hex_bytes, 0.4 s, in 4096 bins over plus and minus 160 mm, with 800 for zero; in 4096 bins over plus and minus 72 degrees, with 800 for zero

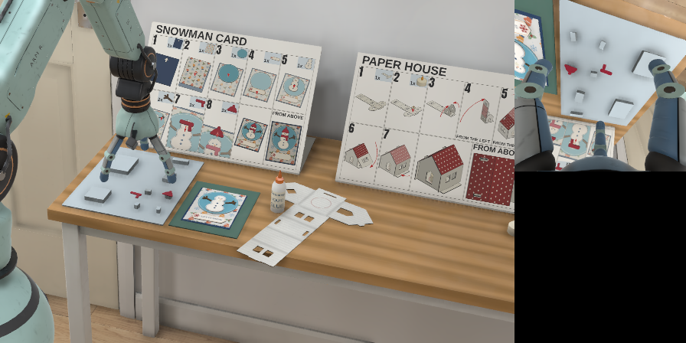R -203 938 1605, 3 100 8, -86 -1 50, 142, tips 0 -82 146, 71 41 147, -71 41 147. Base. Camera 1014, 3 50 86, 100 -5 0

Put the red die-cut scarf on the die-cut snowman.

81183B86881786684E000800800800800800800800800800800800800
